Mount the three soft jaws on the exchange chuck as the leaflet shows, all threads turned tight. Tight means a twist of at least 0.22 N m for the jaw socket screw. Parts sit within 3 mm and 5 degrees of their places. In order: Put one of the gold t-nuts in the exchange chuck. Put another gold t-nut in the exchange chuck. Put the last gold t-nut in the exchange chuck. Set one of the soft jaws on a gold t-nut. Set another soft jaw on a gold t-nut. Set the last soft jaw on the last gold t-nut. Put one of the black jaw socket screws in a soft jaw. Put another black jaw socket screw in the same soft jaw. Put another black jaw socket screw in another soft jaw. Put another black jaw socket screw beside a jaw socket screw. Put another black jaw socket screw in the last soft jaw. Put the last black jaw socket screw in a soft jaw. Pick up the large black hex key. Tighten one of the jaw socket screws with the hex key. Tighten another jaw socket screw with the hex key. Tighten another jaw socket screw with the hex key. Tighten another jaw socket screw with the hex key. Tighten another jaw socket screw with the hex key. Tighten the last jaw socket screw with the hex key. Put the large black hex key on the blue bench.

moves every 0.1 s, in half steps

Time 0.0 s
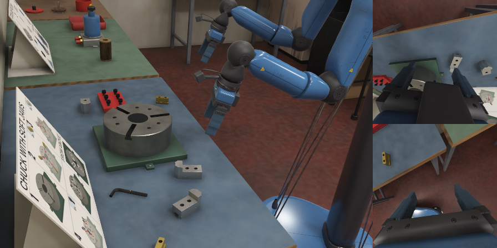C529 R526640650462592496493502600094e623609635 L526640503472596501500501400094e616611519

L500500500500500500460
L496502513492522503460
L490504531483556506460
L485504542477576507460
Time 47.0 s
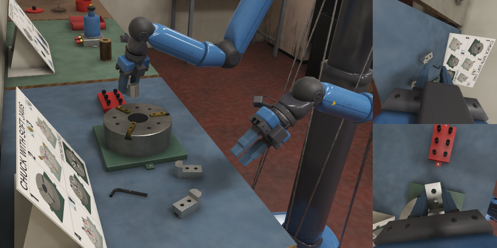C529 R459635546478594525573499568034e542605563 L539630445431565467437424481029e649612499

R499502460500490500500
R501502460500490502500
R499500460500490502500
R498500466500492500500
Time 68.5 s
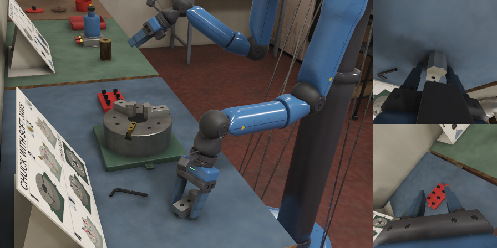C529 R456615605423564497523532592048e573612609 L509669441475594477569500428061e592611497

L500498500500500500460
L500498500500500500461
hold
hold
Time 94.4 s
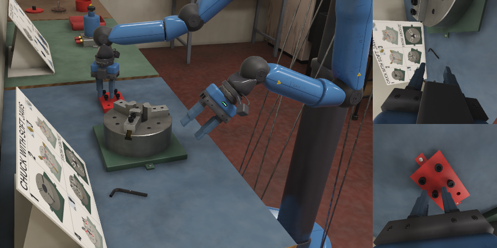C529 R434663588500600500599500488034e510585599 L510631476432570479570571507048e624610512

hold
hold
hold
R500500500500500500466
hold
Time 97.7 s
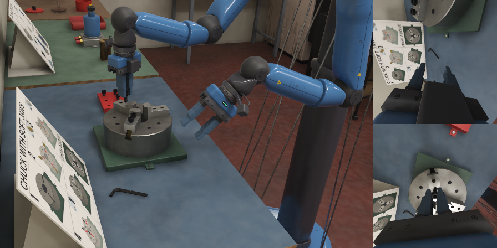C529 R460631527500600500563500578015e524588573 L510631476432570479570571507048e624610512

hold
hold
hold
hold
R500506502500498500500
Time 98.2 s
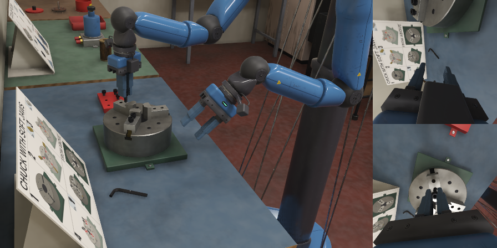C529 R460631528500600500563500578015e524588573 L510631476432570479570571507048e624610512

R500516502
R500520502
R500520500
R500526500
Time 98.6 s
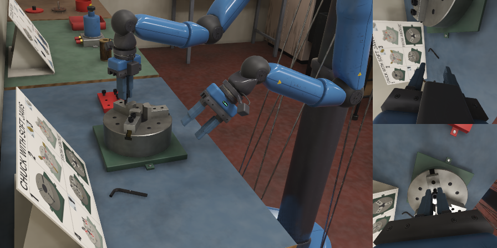C529 R460633528500600500562500578015e524588573 L511630477431570479570571507048e624610512

R500534502500500500500
R498536502
R497530504
hold
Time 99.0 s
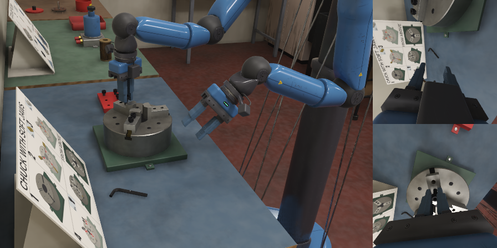C529 R461635527500600499562501579015e525588573 L511631476431570479570571507048e624610512

hold
R497508506
R497494506
R497482504
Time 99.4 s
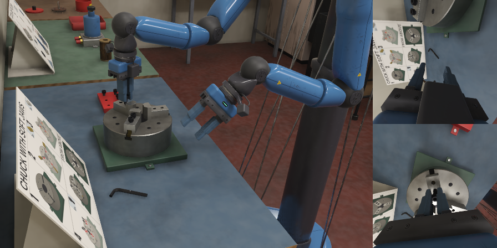C529 R460634528500600500562500578015e525589574 L510631476432570479570571507048e624610512

R498472502
R502478500
hold
R502496500
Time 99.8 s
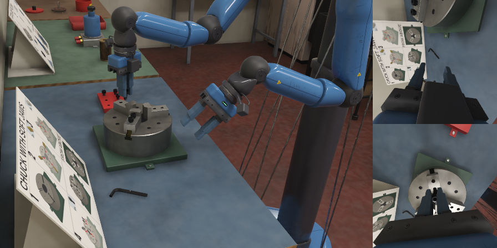C529 R460631528500600500562500578015e524588573 L510631477432570479570571507048e624610512

hold
hold
hold
hold
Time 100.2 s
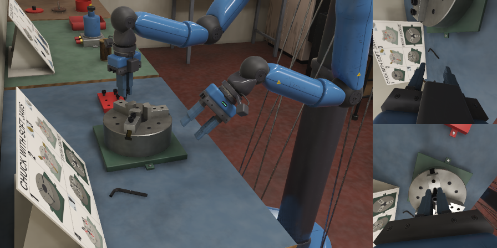C529 R460631528500600500562500578015e524588573 L510631476432570479570571507048e624610512

hold
R504506498483500480500
R504514498467500460500
R500516500464500454500
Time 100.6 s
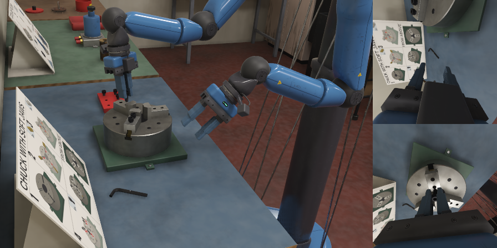C529 R461633527519597485562500578015e520586576 L511631476432570479570571507048e624610512

R500514500467500460500
R500516500479500476500
R502520500
R504522500
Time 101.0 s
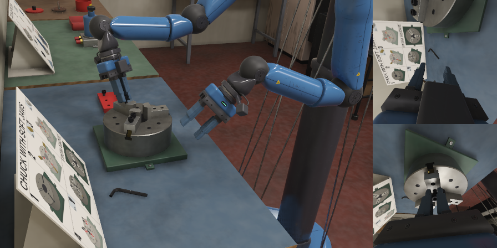C529 R460636528533590473562501579015e513581579 L510631477432570479570571507048e624610512

R504524500500500500500
R504516500
hold
hold
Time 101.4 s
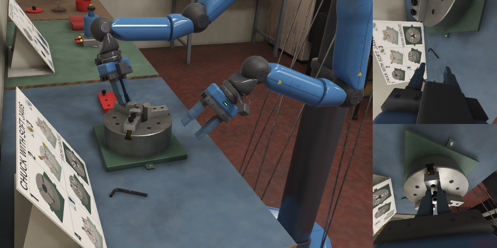C529 R461638527533591473562501579015e513580578 L511630477431570479570571507048e624610512

R504502500
R504488500
R504476500
R504470500
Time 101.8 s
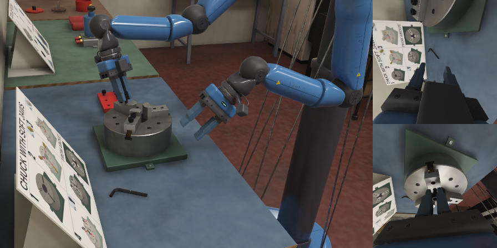C529 R461636527533591473562501578015e513581579 L510631476432570479570571507048e624610512

R504478500
hold
hold
R498500500
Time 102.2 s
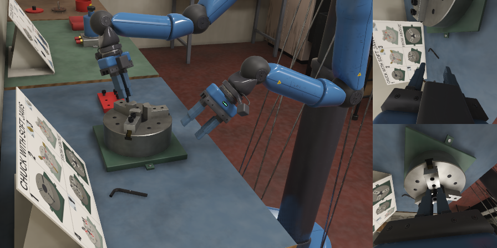C529 R461633527533590473562501579015e513581579 L510631476432570479570571507048e624610512

hold
hold
hold
R500506502500502500500
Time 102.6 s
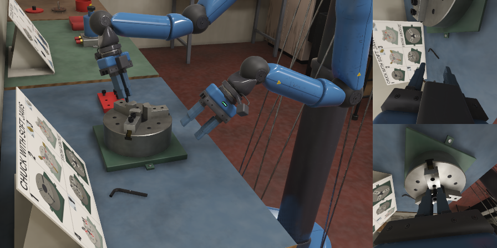C529 R461633527533590473562501578015e513581579 L510631476432570479570571507048e624610512

R500516502
R500520502502502500500
R498520500
R500522500
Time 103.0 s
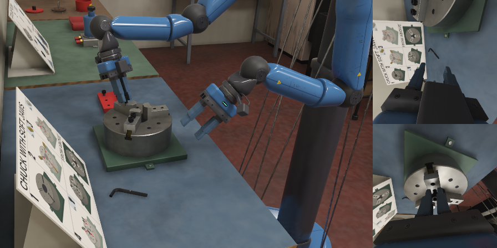C529 R461637528533591473563500578015e513581579 L510631476432570479570571507048e624610512

R502524500
R502514500
hold
hold
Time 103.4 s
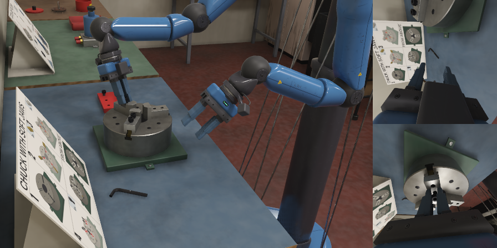C529 R461638527532591473563500578015e513580578 L511630477431570479570571507048e624610512

R502514500500500498500
R502512500
R502500500
R502488500
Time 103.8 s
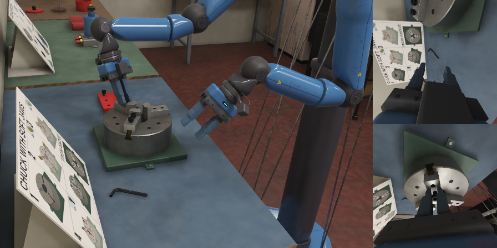C529 R461638527533591473563500578015e513581579 L511631477432570479570571507048e624610512

R502474500
R502470500
R502478502
hold
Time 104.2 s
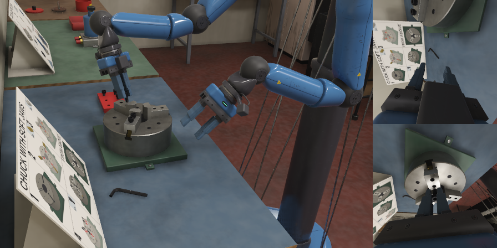C529 R461633528533591473563500578015e513581579 L510631476432570479570571507048e624610512

R500498500
hold
hold
hold
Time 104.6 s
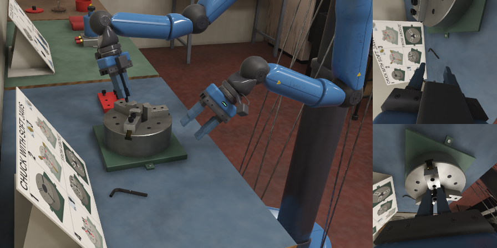C529 R461633527533591473563500578015e513581579 L510631476432570479570571507048e624610512

hold
R502506500
R504514498
R504520498
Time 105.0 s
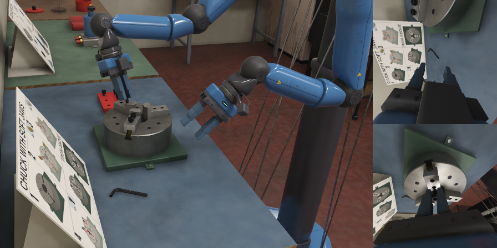C529 R461634527533591473563500578015e513581579 L510631477432570479570571507048e624610512

R500522500
R500522500
R502530502
R504530500
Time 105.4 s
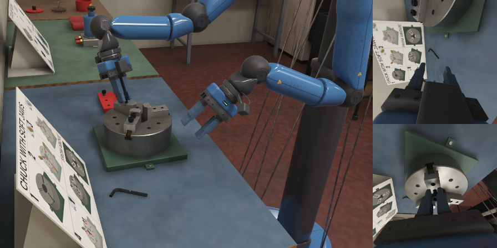C529 R460636528532590472563501578015e512580579 L511630477431570479570571507048e624610512

R508526497
hold
hold
R504500498
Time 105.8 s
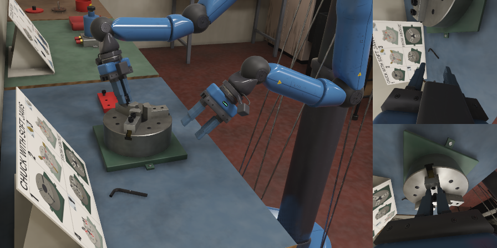C529 R461638528532591474563500578015e513581579 L511631477432570479570571507048e624610512

R504488498
R502474498
R502470498
R502478500
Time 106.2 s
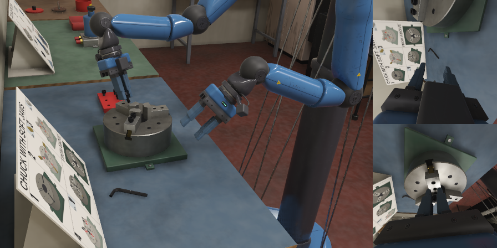C529 R461633527533591473563500578015e513581578 L510631476432570479570571507048e624610512

hold
hold
hold
hold
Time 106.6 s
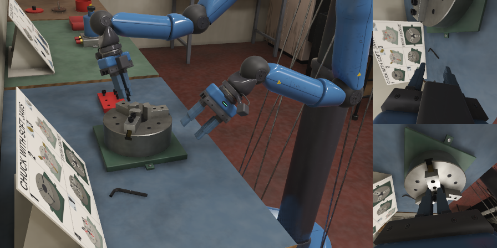C529 R461633527533591473563500578015e513581578 L510631476432570479570571507048e624610512

hold
hold
R497496504519500524500
R491494507540500547500
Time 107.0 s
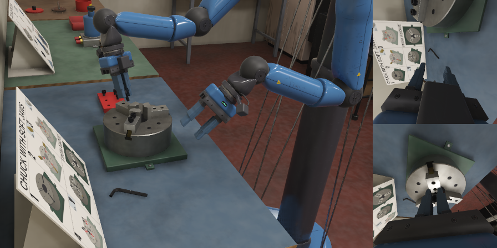C529 R460633528522596483563500578015e515583578 L510631477432570479570571507048e624610512

R495498505545500553500
R498502500540500549500
R500506500531500539500
R500506500521500526500
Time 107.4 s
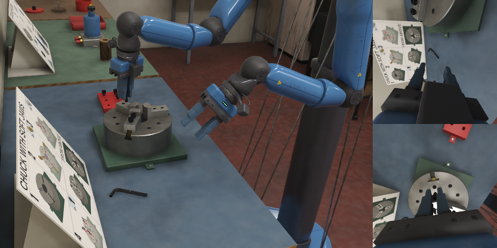C529 R460633528490599509563500577015e527589572 L511631476432570479570571507048e624610512

R500506500512500515500
R500504500507498507500
hold
R502500498502500502500
